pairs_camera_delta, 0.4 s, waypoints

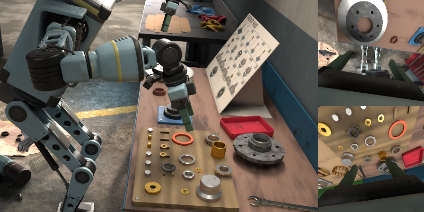R 88 38 1062, 33 86 39, 9 -45 89, 82. L 25 -361 1722, -29 94 17, 8 20 -98, 110. Base. Camera 654, 7 -89 -45

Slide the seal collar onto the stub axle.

R: position x=+0 y=+91 z=+54 rotation rx=-1.8 ry=+13.7 rz=+2.3 grip=-12 | L: position x=+0 y=+0 z=+0 | base forward=+0 left=+0 turn_left=+0.0
